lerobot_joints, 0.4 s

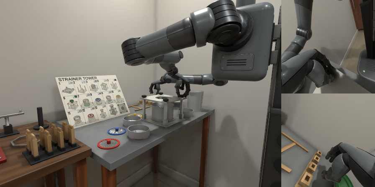R joints 22 44 -22 85 20 -47 37, 698 -375 106, 24 -4 -97, 96 -12 24, 38, tips 16 20 123, 26 74 125, 6 74 125, -13 40 66. L joints 69 32 -73 115 94 -61 -35, 346 -130 157, 2 2 -100, 57 82 2, 22, tips 17 -27 123, 25 -66 124, 6 -65 124, -13 -41 59. Torso joints 674. Base. Camera -35 775 312, 60 -79 -15, -80 -61 0
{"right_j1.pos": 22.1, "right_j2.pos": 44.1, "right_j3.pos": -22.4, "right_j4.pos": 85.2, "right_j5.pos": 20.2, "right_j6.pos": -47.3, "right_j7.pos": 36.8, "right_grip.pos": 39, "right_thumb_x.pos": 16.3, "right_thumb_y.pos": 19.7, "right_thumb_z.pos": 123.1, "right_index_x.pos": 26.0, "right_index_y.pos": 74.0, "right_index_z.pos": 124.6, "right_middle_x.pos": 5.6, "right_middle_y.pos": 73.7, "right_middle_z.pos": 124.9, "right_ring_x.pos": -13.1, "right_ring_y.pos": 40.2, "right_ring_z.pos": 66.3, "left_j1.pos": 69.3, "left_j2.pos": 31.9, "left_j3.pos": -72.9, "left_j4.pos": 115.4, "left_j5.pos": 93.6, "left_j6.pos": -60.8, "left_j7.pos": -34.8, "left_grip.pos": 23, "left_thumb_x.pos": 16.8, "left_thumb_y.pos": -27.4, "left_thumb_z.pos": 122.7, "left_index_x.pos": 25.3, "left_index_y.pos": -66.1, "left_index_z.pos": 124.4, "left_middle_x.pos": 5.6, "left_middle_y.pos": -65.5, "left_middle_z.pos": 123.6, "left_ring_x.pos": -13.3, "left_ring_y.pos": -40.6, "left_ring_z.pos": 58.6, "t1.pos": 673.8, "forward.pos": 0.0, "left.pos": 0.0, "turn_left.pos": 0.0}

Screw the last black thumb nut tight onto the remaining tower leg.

{"right_j1.pos": 22.0, "right_j2.pos": 44.2, "right_j3.pos": -22.3, "right_j4.pos": 85.3, "right_j5.pos": 20.2, "right_j6.pos": -47.3, "right_j7.pos": 36.8, "right_grip.pos": 39, "right_thumb_x.pos": 16.4, "right_thumb_y.pos": 19.3, "right_thumb_z.pos": 123.4, "right_index_x.pos": 25.9, "right_index_y.pos": 74.1, "right_index_z.pos": 124.6, "right_middle_x.pos": 5.6, "right_middle_y.pos": 73.6, "right_middle_z.pos": 124.9, "right_ring_x.pos": -13.3, "right_ring_y.pos": 40.2, "right_ring_z.pos": 66.4, "left_j1.pos": 74.0, "left_j2.pos": 16.9, "left_j3.pos": -69.8, "left_j4.pos": 95.0, "left_j5.pos": 111.3, "left_j6.pos": -87.8, "left_j7.pos": -81.5, "left_grip.pos": 8, "left_thumb_x.pos": 18.3, "left_thumb_y.pos": -41.4, "left_thumb_z.pos": 119.1, "left_index_x.pos": 24.3, "left_index_y.pos": -56.2, "left_index_z.pos": 121.6, "left_middle_x.pos": 5.6, "left_middle_y.pos": -60.1, "left_middle_z.pos": 121.5, "left_ring_x.pos": -13.3, "left_ring_y.pos": -41.4, "left_ring_z.pos": 57.9, "t1.pos": 673.8, "forward.pos": 0.0, "left.pos": 0.0, "turn_left.pos": 0.0}
